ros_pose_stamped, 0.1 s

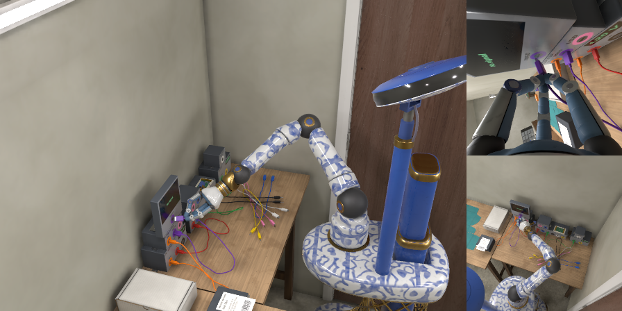R 649 137 1037, 68 60 -41, -59 12 -80, 0, tips 0 -6 145, 6 2 148, -5 2 149. Base. Camera 140 1453 2189, 20 -82 -54, -98 -21 -4
pose: {position: {x: 0.6489, y: 0.1371, z: 1.0371}, orientation: {x: -0.658, y: 0.524, z: -0.093, w: 0.533}}
gripper: {position: 0.0000}
thumb: {thumb_x: 0.0000, thumb_y: -0.0063, thumb_z: 0.1453}
index: {index_x: 0.0060, index_y: 0.0020, index_z: 0.1484}
middle: {middle_x: -0.0054, middle_y: 0.0020, middle_z: 0.1490}
base: {forward: 0.0000, left: 0.0000, turn_left: 0.000}

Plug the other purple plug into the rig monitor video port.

pose: {position: {x: 0.6501, y: 0.1335, z: 1.0367}, orientation: {x: -0.682, y: 0.495, z: -0.079, w: 0.532}}
thumb: {thumb_x: 0.0000, thumb_y: -0.0023, thumb_z: 0.1434}
index: {index_x: -0.0060, index_y: -0.0030, index_z: 0.1414}
middle: {middle_x: 0.0076, middle_y: -0.0040, middle_z: 0.1410}
base: {forward: 0.0002, left: 0.0000, turn_left: -0.001}
